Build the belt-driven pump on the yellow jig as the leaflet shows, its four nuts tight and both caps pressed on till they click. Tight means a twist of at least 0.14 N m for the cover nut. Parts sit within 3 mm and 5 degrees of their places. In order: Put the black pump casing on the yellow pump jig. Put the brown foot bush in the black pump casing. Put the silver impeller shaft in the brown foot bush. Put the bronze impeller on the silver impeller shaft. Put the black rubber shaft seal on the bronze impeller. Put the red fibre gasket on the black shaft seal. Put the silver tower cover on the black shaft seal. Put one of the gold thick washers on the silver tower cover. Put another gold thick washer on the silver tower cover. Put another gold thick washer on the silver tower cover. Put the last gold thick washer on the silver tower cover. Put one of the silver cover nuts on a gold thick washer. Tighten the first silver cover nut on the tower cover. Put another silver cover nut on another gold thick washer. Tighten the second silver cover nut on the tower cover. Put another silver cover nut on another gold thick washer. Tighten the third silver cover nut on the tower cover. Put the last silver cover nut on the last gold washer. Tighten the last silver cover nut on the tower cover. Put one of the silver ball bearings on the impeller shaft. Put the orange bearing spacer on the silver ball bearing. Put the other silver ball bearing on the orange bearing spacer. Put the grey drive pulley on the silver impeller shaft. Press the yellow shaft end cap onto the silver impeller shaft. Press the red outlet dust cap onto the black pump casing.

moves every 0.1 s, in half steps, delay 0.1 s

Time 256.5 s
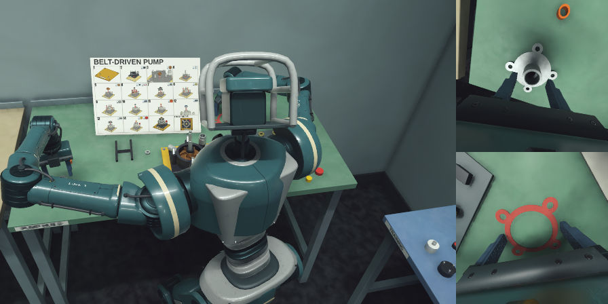C543 R516771592500600500409500542110e573698546 L374754480500600500592500540059e389683408

R500506500500500500489
hold
R500508500
hold
hold
R502508500500500500494
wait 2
R500496500
R500480498
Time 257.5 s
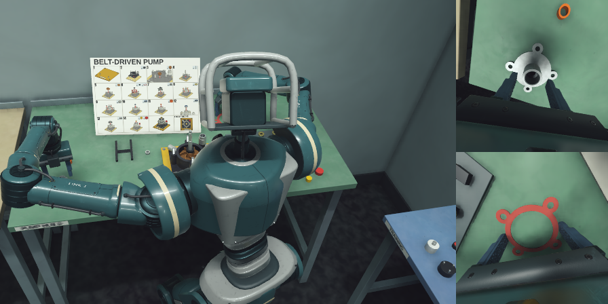C543 R516771592500600500409500542104e573698546 L374754480500600500592500540059e389683408

R498452498
R497426492
R487404476500502500500
R478394456498504500500
R465400434498506500500
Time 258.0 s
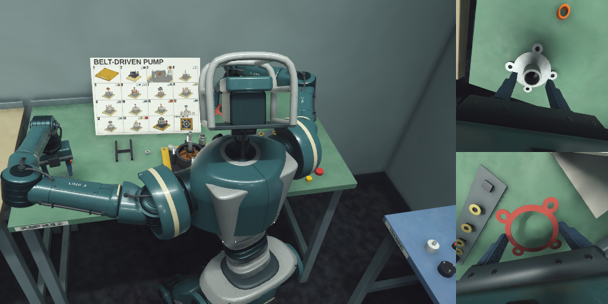C543 R514753588500600501410499543104e576692545 L374754480500600500592500540059e389683408

R455416417
R449432404500504500500
R446444395500506500500e486464498
R445450393
R445452393498504500500
